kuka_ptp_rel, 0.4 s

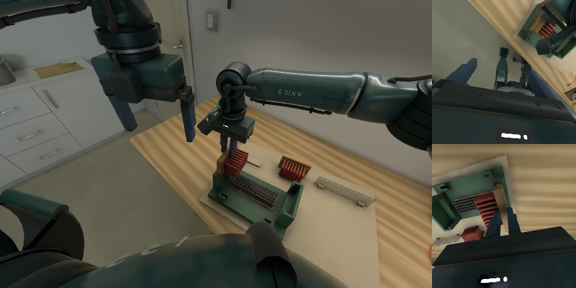R joints 97 3 -95 83 -83 85 -82, 435 68 977, 1 2 -100, 32 95 2, 15. L joints 129 52 -94 125 -55 98 -105, 305 178 1137, 0 0 -100, 0 -100 0, 110. Torso joints 389. Base. Camera 109 20 1321, 69 18 -70, 25 -97 0

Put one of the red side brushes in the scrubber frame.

R: PTP_REL {A1 -1.59, A2 -0.08, A3 -1.24, A4 0.10, A5 -1.42, A6 -1.53, A7 0.16}
R: GRIP(0.3)
